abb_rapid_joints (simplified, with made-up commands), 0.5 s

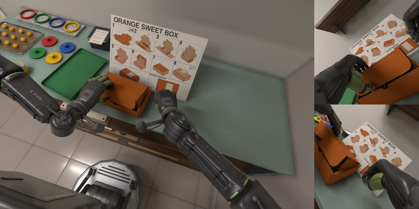R joints 110 72 -119 129 39 -34 61, 477 -207 965, 32 15 -93, 85 40 36, 0, tips 14 44 123, 22 53 126, 4 50 125, -12 51 121, -28 53 109. L joints 94 20 -110 131 12 -101 111, 457 7 977, 59 -5 -81, -80 7 -59, 49, tips 15 -15 125, 21 -78 125, 4 -78 125, -13 -79 122, -28 -83 109. Torso joints 384. Base. Camera 184 -249 1510, 46 7 -89, 28 -96 6
T_ROB_R: MoveAbsJ [109.6,71.7,-119.0,128.6,39.3,-34.4,60.7], v10, fine, tool0;
T_ROB_R: g_MoveTo 0.0;
T_ROB_R: Set_thumb [14.2,43.8,123.2];
T_ROB_R: Set_index [21.9,52.6,125.5];
T_ROB_R: Set_middle [3.9,49.8,125.4];
T_ROB_R: Set_ring [-12.1,50.7,121.3];
T_ROB_R: Set_little [-27.6,53.2,109.4];
T_ROB_L: MoveAbsJ [94.2,19.7,-109.5,131.0,12.0,-100.8,111.0], v10, fine, tool0;
T_ROB_L: g_MoveTo 48.5;
T_ROB_L: Set_thumb [15.0,-14.6,124.6];
T_ROB_L: Set_index [20.8,-77.9,125.4];
T_ROB_L: Set_middle [3.7,-78.4,125.4];
T_ROB_L: Set_ring [-12.7,-78.8,121.6];
T_ROB_L: Set_little [-27.6,-83.3,108.9];
Set_torso [384.1];
Set_base [0.0,0.0,0.0];

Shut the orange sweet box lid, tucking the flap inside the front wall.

T_ROB_R: MoveAbsJ [109.7,72.0,-119.1,128.5,39.6,-34.2,60.3], v10, fine, tool0;
T_ROB_R: Set_thumb [14.2,43.8,122.2];
T_ROB_R: Set_index [22.0,50.8,125.0];
T_ROB_R: Set_middle [3.5,49.4,125.0];
T_ROB_R: Set_ring [-12.1,50.6,121.3];
T_ROB_R: Set_little [-27.5,53.5,109.4];
T_ROB_L: MoveAbsJ [94.2,19.7,-109.6,131.0,11.8,-100.9,111.0], v10, fine, tool0;
T_ROB_L: g_MoveTo 46.9;
T_ROB_L: Set_thumb [15.0,-16.5,124.6];
T_ROB_L: Set_index [20.8,-77.5,125.4];
T_ROB_L: Set_middle [3.8,-78.5,125.6];
T_ROB_L: Set_ring [-12.7,-79.3,121.6];
T_ROB_L: Set_little [-27.5,-81.4,109.2];
Set_base [0.1,0.0,0.0];
